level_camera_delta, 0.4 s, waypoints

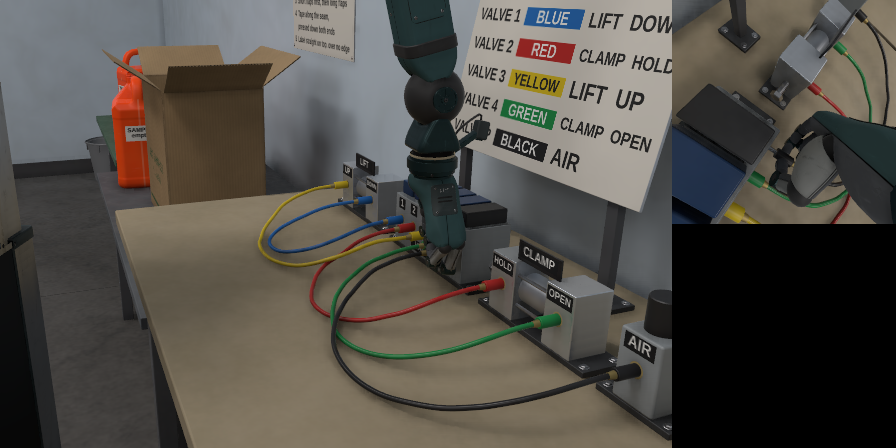R 136 361 930, -14 80 58, 23 60 -76, 1, tips 18 35 105, 19 57 107, 6 45 63. Base. Camera 406, 0 32 95, 100 -1 0

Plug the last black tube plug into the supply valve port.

R506500503500500500499t503518490i504481487m500500500 B500500500
